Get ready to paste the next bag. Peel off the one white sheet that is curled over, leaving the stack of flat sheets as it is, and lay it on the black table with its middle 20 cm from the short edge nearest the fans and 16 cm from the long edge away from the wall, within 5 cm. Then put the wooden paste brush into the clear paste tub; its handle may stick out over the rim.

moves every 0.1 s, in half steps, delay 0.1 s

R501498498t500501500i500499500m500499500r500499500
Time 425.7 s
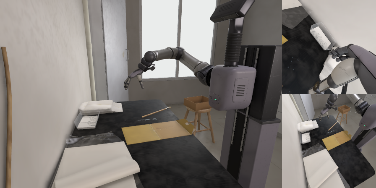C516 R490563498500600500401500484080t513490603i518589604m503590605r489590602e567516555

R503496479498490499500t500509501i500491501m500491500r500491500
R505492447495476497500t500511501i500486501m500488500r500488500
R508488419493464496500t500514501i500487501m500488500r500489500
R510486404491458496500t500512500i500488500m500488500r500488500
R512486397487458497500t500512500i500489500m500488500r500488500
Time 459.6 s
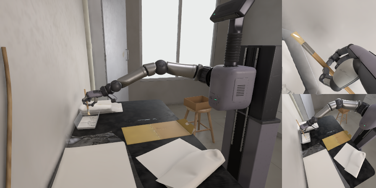C516 R421585484445583506423452459001t515529590i516547591m505538553r492536547e531535510

R491550496
R491552496
R495548495
R497542497
R498534499
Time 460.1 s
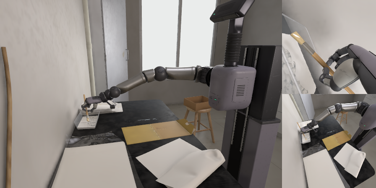C516 R419595484445583506423452458001t515529590i516547591m505538553r492536547e530545507

R499526498
R501516498
hold
hold
hold
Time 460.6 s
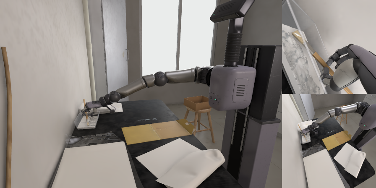C516 R419601484445583506423452458001t515529590i516547591m505538553r492536547e530551505

hold
hold
hold
hold
hold
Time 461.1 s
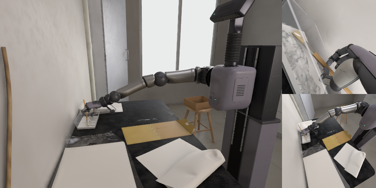C516 R419601484445583506423452459001t515529590i516547591m505538553r492536547e530551505

Rt501503499i501496498
Rt500501500i500499500
Rt500499500i500501500
Rt500497500i500503500
Rt500495501i500506500
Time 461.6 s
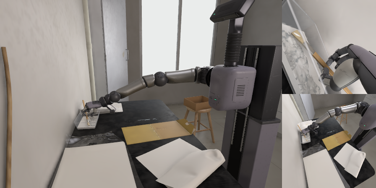C516 R419600484445583506423452459001t515529591i516548592m505538553r492536547e530551505

Rt500496500i499507500m500499503r500499503
Rm500499506r500498505
Ri499502500m500499506r500498506
R504488499m500500505r500499505
R508464500i499500500m500500504r500500504
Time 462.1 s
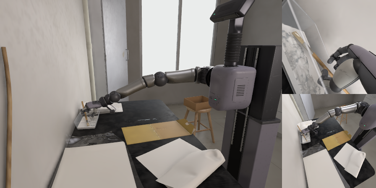C516 R419601484445583506423452458009t515524591i515555592m505536558r492534551e530551505

R516438500t499493501i499507500
R532418502t499491500i499509500
R551414505i499507500e522396567
R576420507e537398583
R595428508e549406590
